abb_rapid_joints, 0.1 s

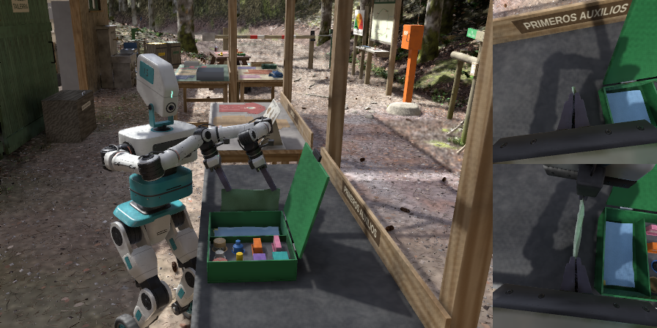R joints 97 5 -78 108 -100 85 -124, 372 122 154, 27 31 -91, 74 -67 -1, 2. L joints 104 44 -92 108 -103 104 -72, 504 270 154, 30 34 -89, 74 -67 -1, 2. Torso joints 273. Base. Camera 1734 -1109 903, -67 66 -33, 70 71 1
T_ROB_R: MoveAbsJ [96.5,5.1,-78.2,108.1,-99.6,85.5,-124.4], vmax, fine, tool0;
T_ROB_R: g_MoveTo 2.0;
T_ROB_L: MoveAbsJ [104.5,44.1,-91.7,107.9,-102.9,104.3,-72.4], vmax, fine, tool0;
T_ROB_L: g_MoveTo 2.0;
Set_torso [272.8];
Set_base [0.0,0.0,0.0];

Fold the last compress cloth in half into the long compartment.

T_ROB_R: g_MoveTo 1.8;
T_ROB_L: MoveAbsJ [104.5,44.1,-91.7,107.9,-102.9,104.3,-72.5], vmax, fine, tool0;
T_ROB_L: g_MoveTo 0.0;
Set_base [-0.1,0.0,0.0];
